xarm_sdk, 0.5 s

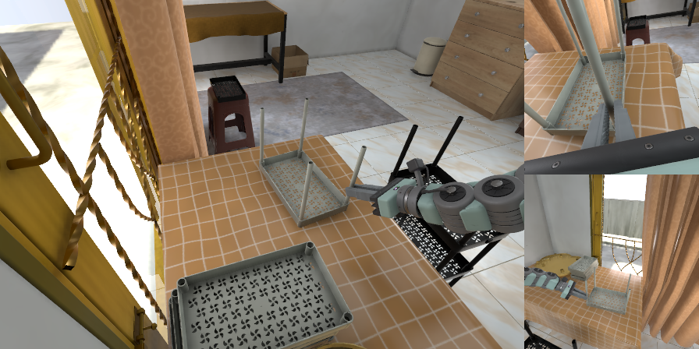R 304 -215 86, 27 -81 -51, -95 -32 0, 11. Base. Camera 706 191 614, -24 -70 -68, -95 32 1
arm.set_servo_cartesian([303.9, -215.2, 86.4, 180.0, -59.0, -71.5])
arm.set_gripper_position(82)
base.move(0.0, 0.0, 0.0)

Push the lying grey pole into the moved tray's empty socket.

arm.set_servo_cartesian([303.9, -214.6, 91.6, 179.6, -59.4, -71.2])
arm.set_gripper_position(0)
base.move(-0.1, -0.1, 0.0)
